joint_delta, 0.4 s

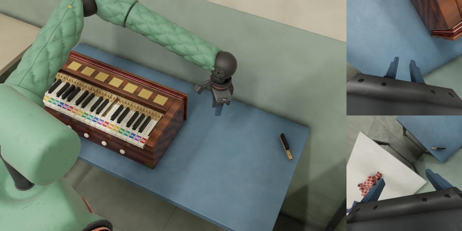R joints 120 57 -105 88 -75 100 -129, 809 -463 437, 0 0 -100, 35 94 0, 110. L joints 106 30 -111 104 101 -75 36, 752 42 185, -1 0 -100, 55 83 0, 30. Torso joints 569. Camera -18 -520 1243, 46 46 -76, 72 -69 1

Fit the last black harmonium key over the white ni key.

R500500500501500500501500 L486362494317547506872500
